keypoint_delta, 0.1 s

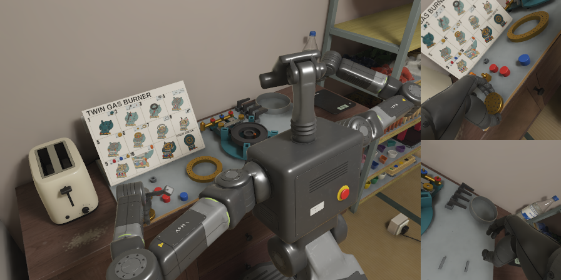R 378 678 1227, 0 100 1, -30 -1 95, 33, tips 15 23 124, 24 71 126, 7 71 125, -10 40 66, -21 40 59. L -255 813 718, 0 100 0, 21 0 -98, 48, tips 15 -14 124, 24 -77 125, 6 -77 125, -10 -40 66, -21 -39 59. Base. Camera 847, -3 59 81, 100 5 0

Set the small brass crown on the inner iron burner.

R500500500498500505501500496t499500500m500500500r500500500l499500499 L500499500497501515504501484t500493499i499503500m500502499r500500499l500500499 B500500500
